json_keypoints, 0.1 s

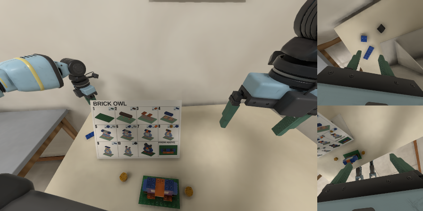R 397 -171 359, 0 0 -100, 0 -100 0, 110. L 571 461 182, 1 -1 -100, -38 -93 1, 50. Base. Camera 196 16 562, 74 14 -65, 19 -98 0
{"right": {"points": [397.1, -170.7, 479.3, 397.0, -105.7, 359.2, 397.2, -235.7, 359.3]}, "left": {"points": [569.9, 462.1, 302.4, 557.6, 428.2, 182.6, 584.1, 493.4, 182.2]}, "base": [0.0, 0.0, 0.000]}

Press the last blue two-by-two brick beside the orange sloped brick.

{"right": {"points": [397.4, -170.9, 479.1, 397.3, -106.0, 359.1, 397.4, -236.0, 359.1]}, "left": {"points": [582.2, 476.6, 238.4, 573.2, 441.7, 118.6, 593.4, 509.1, 118.2]}, "base": [-0.1, -0.2, 0.000]}
